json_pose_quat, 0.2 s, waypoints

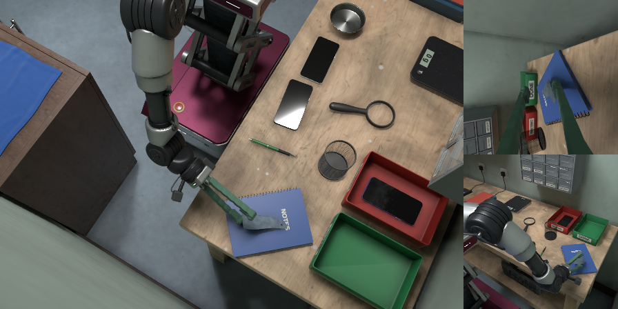R 626 411 64, 13 93 -35, 22 -37 -90, 50. Camera 840 489 1180, -29 -16 -94, -50 86 1
{"arm": {"position": [0.626, 0.411, 0.064], "rotation": [0.559, -0.819, -0.052, -0.117], "gripper": 0.050}}

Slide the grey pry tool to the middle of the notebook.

{"arm": {"position": [0.631, 0.390, 0.076], "rotation": [0.559, -0.819, -0.052, -0.116]}}
